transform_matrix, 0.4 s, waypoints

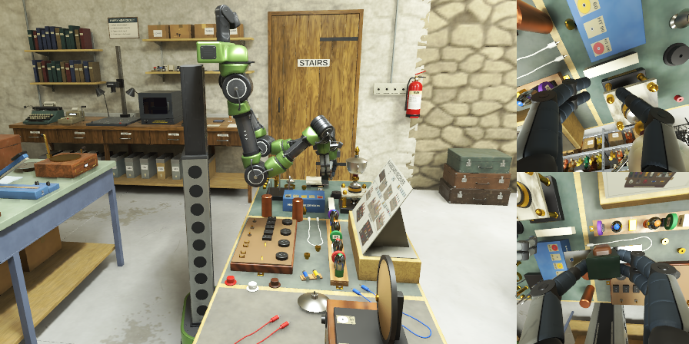R 475 -199 295, 14 7 -99, -23 -97 -10, 36, tips 0 -26 144, 12 27 146, -12 27 146. L 563 8 201, 0 0 -100, 61 79 0, 36, tips 0 27 145, 12 -26 147, -12 -26 147. Base. Camera -4 -1886 801, 10 95 -29, 99 -10 -1
right matrix: 0.964 -0.228 0.140 0.475 -0.240 -0.968 0.074 -0.199 0.119 -0.105 -0.987 0.295; gripper: 0.036; thumb: 0.000 -0.026 0.144; index: 0.012 0.027 0.146; middle: -0.012 0.027 0.146
left matrix: -0.791 0.612 -0.004 0.563 0.612 0.791 0.004 0.008 0.005 0.001 -1.000 0.201; gripper: 0.036; thumb: 0.000 0.027 0.145; index: 0.012 -0.026 0.147; middle: -0.012 -0.026 0.147
base: 0.000 0.000 0.000

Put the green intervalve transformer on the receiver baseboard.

right matrix: 0.964 -0.228 0.141 0.474 -0.239 -0.968 0.072 -0.198 0.120 -0.103 -0.987 0.296; gripper: 0.021; thumb: 0.000 0.002 0.133; index: 0.012 0.001 0.137; middle: -0.012 0.002 0.138
left matrix: -0.798 0.603 0.002 0.563 0.603 0.798 0.000 0.009 -0.001 0.001 -1.000 0.201; thumb: 0.000 0.027 0.146
base: -0.047 -0.088 -0.232
